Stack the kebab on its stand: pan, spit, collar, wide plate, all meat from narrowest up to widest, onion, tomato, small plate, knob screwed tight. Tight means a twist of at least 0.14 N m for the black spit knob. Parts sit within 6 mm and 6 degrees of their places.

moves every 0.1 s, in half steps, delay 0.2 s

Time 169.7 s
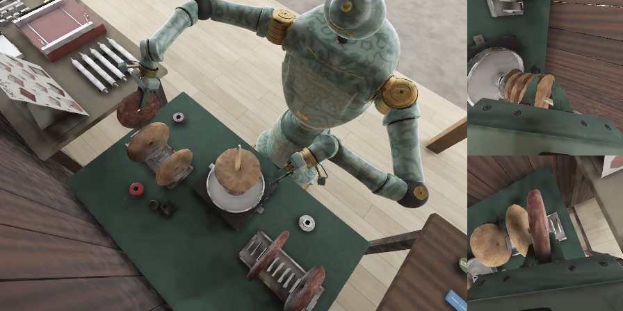C565 R415699398462581455438514577018e473655484 L538698315421542456461409484028e644682306

R593418513470530482500 L552514420472524463500
R593416499464530481500 L550514419472524463500
R594418479458526484500 L548514419472524463500
R595422462455522487500 L549514417472526461500
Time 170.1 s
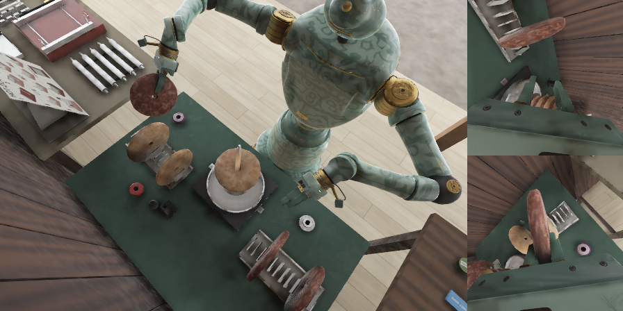C565 R435682401460575447461538584018e478654497 L550701297427554457438422509036e660672307

R590428445452518489500 L550514419472526461500
R584434429448514493500e494482478 L550514419472526463500
R576442414446508495500e486476464 L550516419472524463500
R574448406446504498500 L551512416471524462500
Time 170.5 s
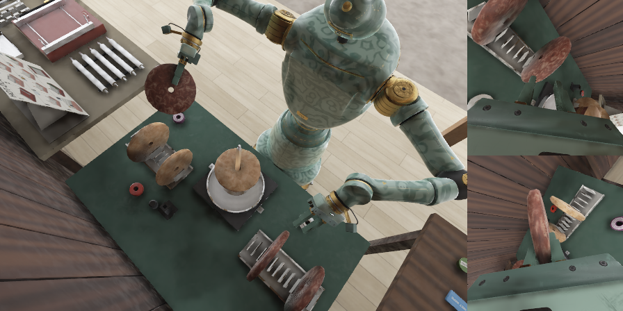C565 R454666393456559432481567571018e480653499 L560705279437565458423447535036e666667309

R570454401448502499500 L549512420472526463500
R571456400446500500500 L547512421473524465500
R575462404452496498500 L540510437477520472500e494492497
R581472410459490494500 L527506456484514479500
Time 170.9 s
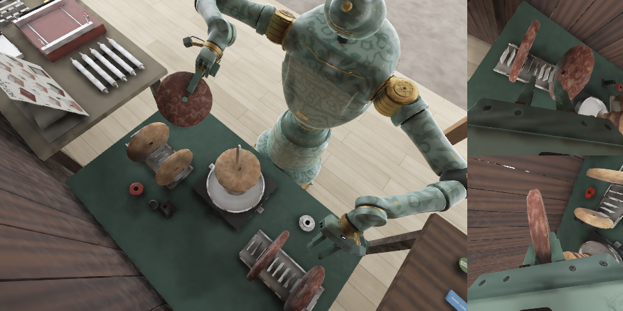C565 R469655373454530417486590541018e475649487 L571708261448572455421479558036e668665309

R584482420468484491500 L517500477489506488500
R588494430476478489500e497514416
R591502439484474488500e500512429 L501498501
R592510443491470487500e503514438
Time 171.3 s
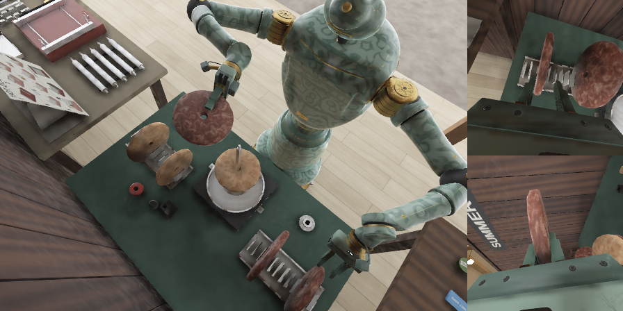C565 R486649353460506408489599511018e471651465 L578710250455574451426500568036e667664308

R577512454494472487500e505516449
R558506466495478491500
R533502483496488496500
hold
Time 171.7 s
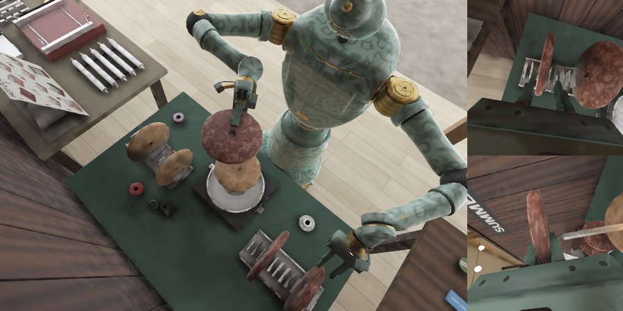C565 R505651341480501402498600502018e471653451 L578710250455574451426500567036e667664308

hold
hold
hold
hold
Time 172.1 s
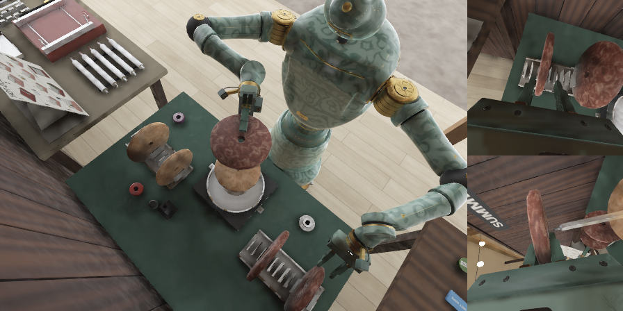C565 R509652338486501401500600501018e472654448 L578710250455574450426500567036e667664308

hold
R499502496
R498508491
R499520493
R501528499497500500500
R501532501
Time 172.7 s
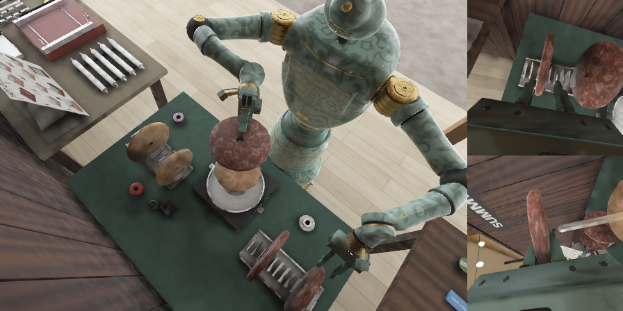C565 R509653337485501401500600501018e472655448 L578710250455574451426500567036e667664308

R501532501
R501518501
hold
hold
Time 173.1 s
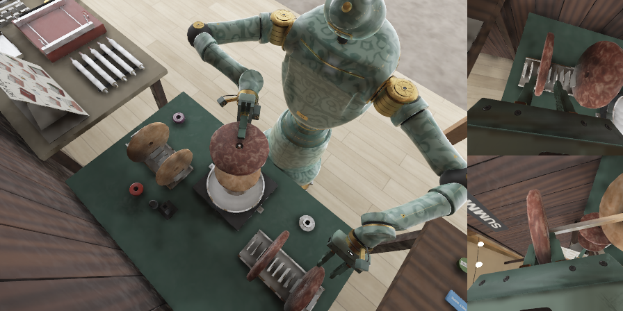C565 R509660337485500401500600500018e472661447 L578710250455574451426500567036e667664308

hold
hold
R500530503501500501500
R499564501503500500500e501530501
R500590500507500499500e503544500
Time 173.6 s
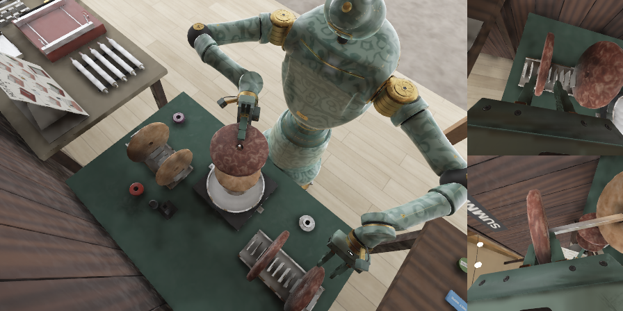C565 R509662337486500401500600500018e472662447 L578710250455574451426500567036e667664308

R500598500509500498500e504550502
R501592501507500499500
R500574500507500499500
R500552500510500499500
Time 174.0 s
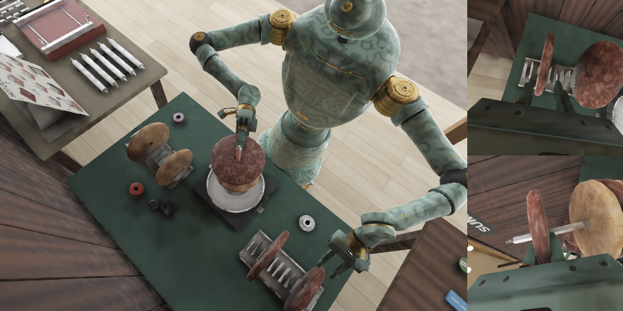C565 R508682337486506401501600506018e472671447 L578710250455574451426500567036e667664308

R501536501510500499500
R501516501506500500500
R501504501503500500510
hold
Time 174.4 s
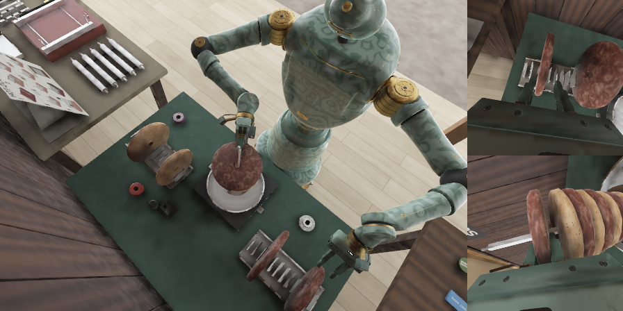C565 R508693337486513402502599513018e473676447 L578710250455574451426500567036e667664308

hold
hold
hold
hold
R493498507513502499500
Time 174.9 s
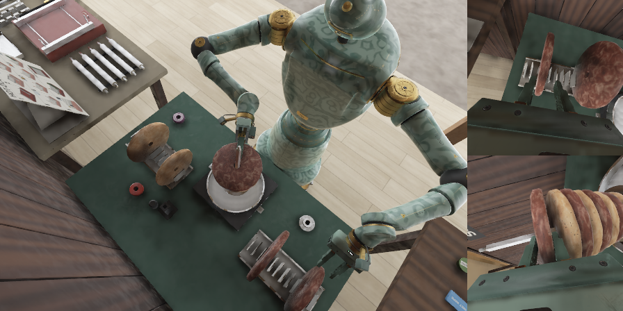C565 R508693337486514402502599514029e473676447 L578710250455574450426500567036e667664308

R485500519526504495500
R468500545529514493500e489442524
R453498573526526493500e488452543
R439498588523532495500e492464556
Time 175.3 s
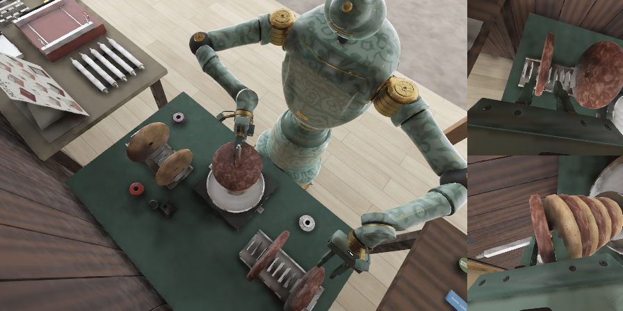C565 R506693339484525405505597525029e472671448 L578710250455574451426500567036e667664308

R435500586520532498500e494474559
R436510569519524512500e498484545
R440524547520512528500e497494535
R451534523524500538500e498498515
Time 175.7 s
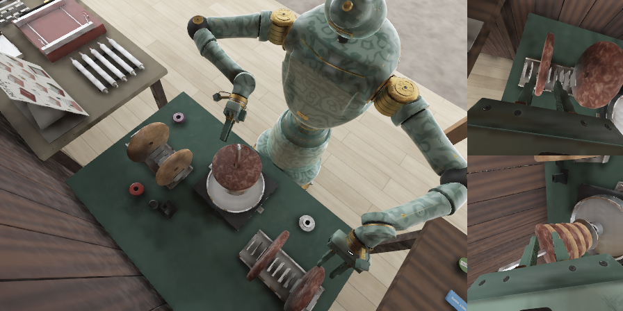C565 R493693357464540416513592537028e470663459 L578710250455574450426500567036e667664309

R460538510526492544500e500500497
R467540506528490545500e501502489
R469540504528488545508e501502489
R470538503528488545500e501502486
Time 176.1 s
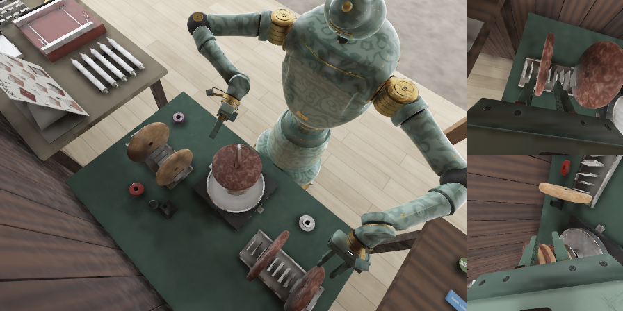C565 R483701362453542422487584553028e470662463 L578710250455574450426500567036e667664308

R469538504528488545500e501504486
R469538504528488545500e501506486
R470540506528488545500e501504483
R471538504526488546500e501502480
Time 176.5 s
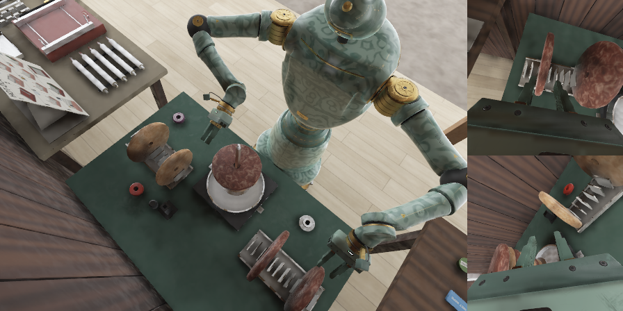C565 R476710362446541426456561566036e470663461 L578710250455574451426500567036e667664308

R470536503525488545500
R470536503526488544500
R471536504528490542500
R479528503521492535500e502522493
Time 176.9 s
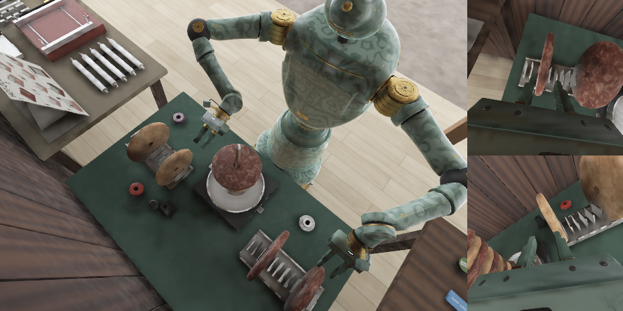C565 R469719363440535429434528570036e470664457 L578710250455574450426500567036e667664308

R483520502516494526500e501522499
R491510502508496515500
R499502501
hold
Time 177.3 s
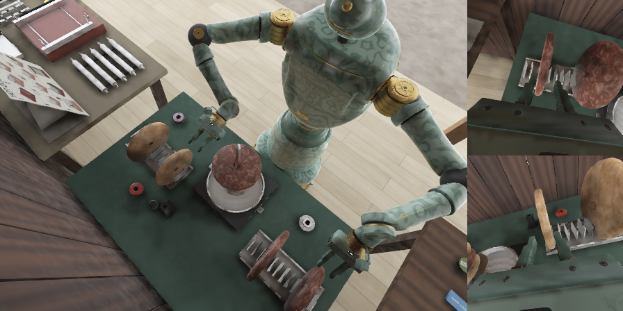C565 R465724363436531430426500568036e471667454 L578710250455574450426500567036e667664308

hold
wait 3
R481504482
R459510461
R451516450
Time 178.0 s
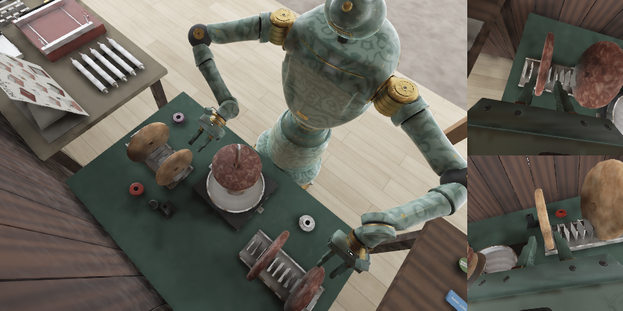C565 R464725363436531430426500567036e471668454 L578710250455574450426500567036e667664308

R453520448e508502455
R455520451e509502454
R464516460e509512468
R480508478e506514486
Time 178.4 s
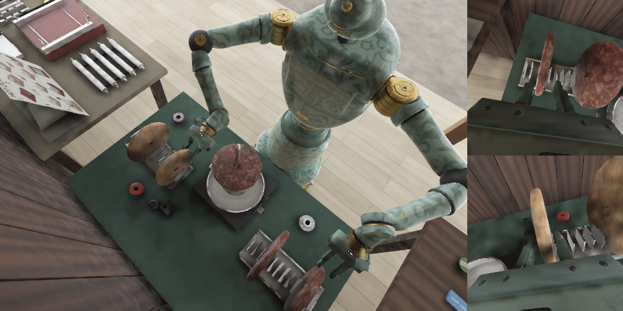C565 R454729352436531430426500567036e472668447 L578710250455574450426500567036e667664308

R495502494
hold
hold
R500500500499502499464
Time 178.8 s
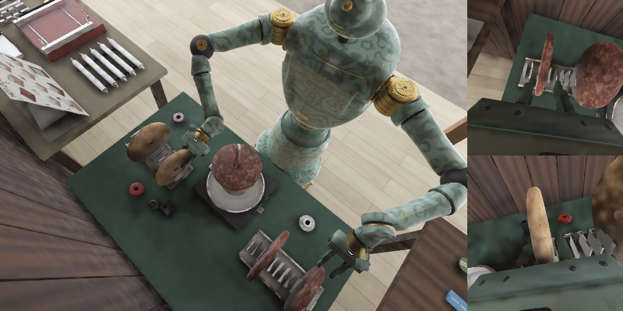C565 R450730348436531430426500567036e473670443 L578710250455574450426500567036e667664308

hold
R501498501500500500500
hold
hold
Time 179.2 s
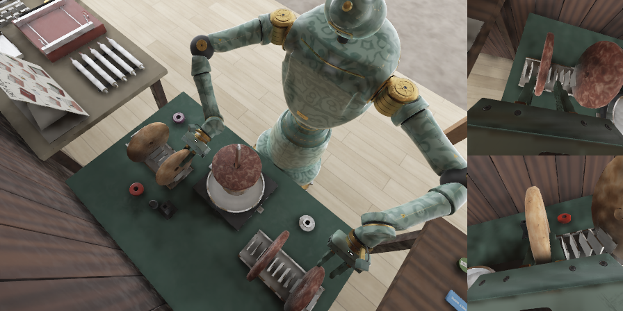C565 R450731348435531430427500568018e473670442 L578710250455574451426500567036e667664308

hold
R507466507
R511432512
R515402513497500500500
R519392515493500495500e491444538
R528390513480500484500e492452545
